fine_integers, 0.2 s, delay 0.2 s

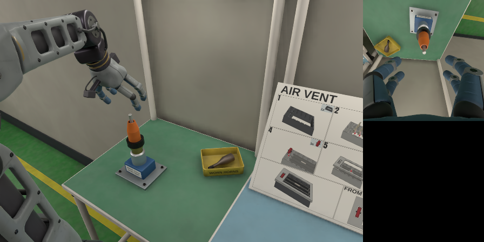R 696 176 317, 43 8 -90, -16 99 1, 90, tips 18 -53 147, 18 53 147, -18 53 147, -18 -53 147. Camera 241 -374 684, 66 50 -55, 57 -82 -6
69626,17558,31679,-2131,26871,648,9049,1845,-5335,14658,1842,5314,14673,-1842,5259,14687,-1842,-5278,14683

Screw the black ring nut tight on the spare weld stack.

69008,17260,33387,-2025,25604,789,9027,1800,-5398,14660,1842,5256,14648,-1842,5225,14638,-1842,-5314,14680
